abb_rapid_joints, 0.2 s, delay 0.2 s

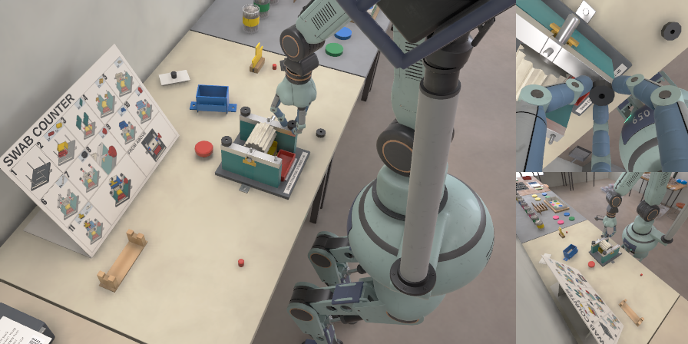R joints 19 -4 140 6 33 146, 251 -90 122, 1 0 -100, -98 -18 -1, 25, tips 0 -20 147, 17 11 147, -19 9 147. Torso joints 208. Base. Camera 1 785 1013, 23 -60 -77, -92 -39 2
MoveAbsJ [18.7,-3.9,140.5,6.1,33.4,146.4], vmax, fine, tool0;
g_MoveTo 24.9;
Set_thumb [0.0,-20.0,147.3];
Set_index [17.3,10.7,147.1];
Set_middle [-19.0,9.2,147.5];
Set_torso [207.6];
Set_base [0.0,0.0,0.0];

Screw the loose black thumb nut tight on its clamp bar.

MoveAbsJ [18.8,-3.9,140.3,6.1,33.8,91.2], vmax, fine, tool0;
g_MoveTo 37.8;
Set_thumb [0.0,-27.2,146.4];
Set_index [23.0,13.6,146.9];
Set_middle [-23.4,13.3,146.6];
Set_base [-0.1,0.2,0.0];
